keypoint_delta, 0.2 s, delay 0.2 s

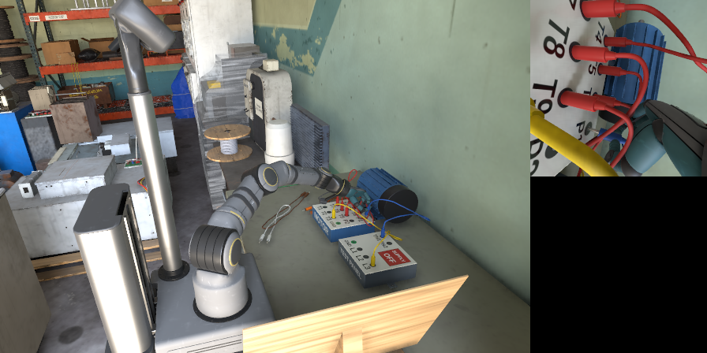R 338 673 1158, 54 67 -51, 72 -5 69, 2, tips 14 28 91, 16 46 92, 6 38 52. Base. Camera 764, -2 41 91, 100 6 0

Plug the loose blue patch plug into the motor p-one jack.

R491506502504499504497499498t503516492i502485490m500500501
